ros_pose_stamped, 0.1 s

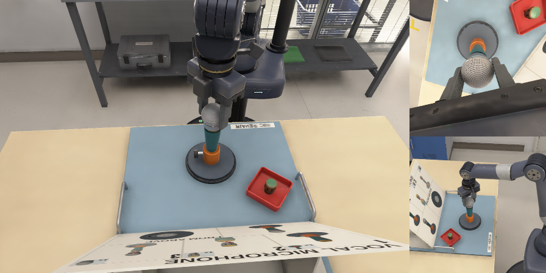R 524 -41 182, 1 0 -100, 62 78 0, 50. Camera 957 -11 606, -66 -7 -75, -13 99 2
pose: {position: {x: 0.5241, y: -0.0411, z: 0.1823}, orientation: {x: 0.329, y: 0.944, z: 0.001, w: 0.003}}
gripper: {position: 0.0499}

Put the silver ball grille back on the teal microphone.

pose: {position: {x: 0.5240, y: -0.0411, z: 0.1774}, orientation: {x: 0.329, y: 0.944, z: 0.000, w: 0.004}}
gripper: {position: 0.0404}
